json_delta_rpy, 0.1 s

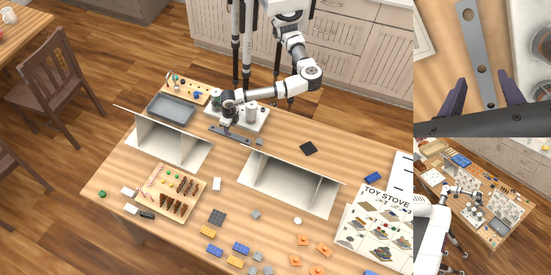R 578 -377 901, -1 0 -100, -77 64 1, 50. Base. Camera 1521 -589 2249, -56 6 -82, 21 97 -8

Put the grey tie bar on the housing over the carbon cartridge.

{"arm": {"position": {"x": 0.0, "y": 0.0, "z": -11.7}}}
